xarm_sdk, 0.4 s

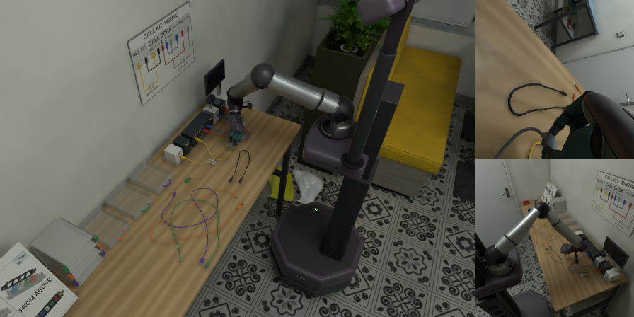R 508 107 884, 23 44 -87, -87 49 2, 7, tips 14 32 124, 16 62 125, 7 45 63, -10 42 56, -22 42 51. Base. Camera -123 1251 2112, 32 -62 -72, -88 -47 0
arm.set_servo_cartesian([507.8, 107.1, 883.7, 178.6, 29.7, -120.0])
arm.set_gripper_position(61)
arm.move_thumb(14.2, 31.6, 124.4)
arm.move_index(15.6, 61.8, 125.2)
arm.move_middle(6.6, 45.1, 62.8)
arm.move_ring(-10.0, 42.1, 56.1)
arm.move_little(-21.7, 41.8, 50.8)
base.move(0.0, 0.0, 0.0)

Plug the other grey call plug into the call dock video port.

arm.set_servo_cartesian([538.1, 71.3, 888.5, 178.7, 29.8, -141.0])
arm.set_gripper_position(0)
arm.move_thumb(15.9, 41.5, 122.0)
arm.move_index(17.0, 52.5, 122.3)
arm.move_middle(6.6, 44.6, 63.1)
arm.move_ring(-10.1, 42.4, 55.9)
arm.move_little(-21.3, 41.9, 50.7)
